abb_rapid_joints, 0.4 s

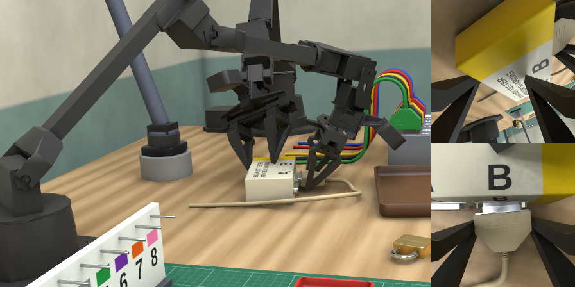R joints 54 50 55 14 96 35, 305 -43 866, -39 -13 -91, -32 95 0, 55. L joints 74 24 98 -4 22 -31, 219 -57 900, 19 -56 -81, 91 -20 35, 52. Camera 642 -1091 1160, -43 88 -20, 90 42 -7
T_ROB_R: MoveAbsJ [54.4,49.8,54.6,14.1,95.6,34.6], vmax, fine, tool0;
T_ROB_R: g_MoveTo 54.6;
T_ROB_L: MoveAbsJ [73.8,24.5,98.2,-4.1,21.6,-30.8], vmax, fine, tool0;
T_ROB_L: g_MoveTo 51.6;

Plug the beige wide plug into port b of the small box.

T_ROB_R: MoveAbsJ [53.6,47.9,58.6,16.3,92.4,37.8], vmax, fine, tool0;
T_ROB_R: g_MoveTo 50.4;
T_ROB_L: MoveAbsJ [73.8,24.5,98.2,-4.0,21.5,-31.0], vmax, fine, tool0;
T_ROB_L: g_MoveTo 50.4;
